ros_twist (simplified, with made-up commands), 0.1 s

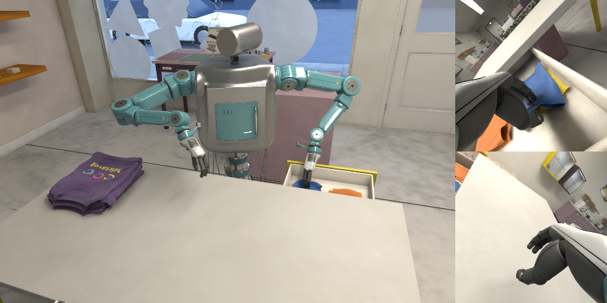R 445 -169 923, 5 3 -100, 85 52 5, 49, tips 15 15 124, 22 79 125, 5 79 125. L 286 318 732, 7 -3 -100, -93 35 -7, 31, tips 15 -24 124, 21 -70 125, 4 -70 125. Base. Camera 1570 -64 1618, -88 1 -48, 3 100 -4

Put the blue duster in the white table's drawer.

right_twist: {linear: {x: 0.000, y: 0.000, z: 0.000}, angular: {x: 0.00, y: 0.00, z: 0.00}}
right_gripper: {position: 0.049}
right_thumb: {thumb_x: 0.000, thumb_y: 0.000, thumb_z: 0.000}
right_index: {index_x: 0.000, index_y: 0.000, index_z: 0.000}
right_middle: {middle_x: 0.000, middle_y: 0.000, middle_z: 0.000}
left_twist: {linear: {x: -0.007, y: 0.018, z: 0.044}, angular: {x: 0.03, y: 0.06, z: 0.00}}
left_gripper: {position: 0.034}
left_thumb: {thumb_x: 0.000, thumb_y: 0.000, thumb_z: 0.000}
left_index: {index_x: 0.000, index_y: 0.000, index_z: 0.000}
left_middle: {middle_x: 0.000, middle_y: 0.000, middle_z: 0.000}
cmd_vel: {linear: {x: 0.000, y: 0.000}, angular: {z: 0.00}}
